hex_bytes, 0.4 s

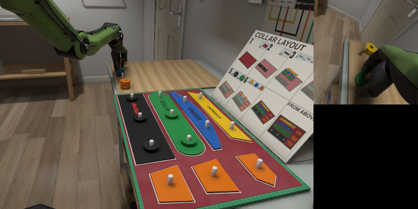R -183 373 1139, 0 100 0, 21 0 98, 39, tips 15 18 125, 24 72 126, 6 72 126, -10 40 66. Base. Camera 397, 2 45 89, 100 -3 0

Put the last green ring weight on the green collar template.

800800800800800800C8280085C7EB7F67DA7F88007D97ED80080B7EB800800800
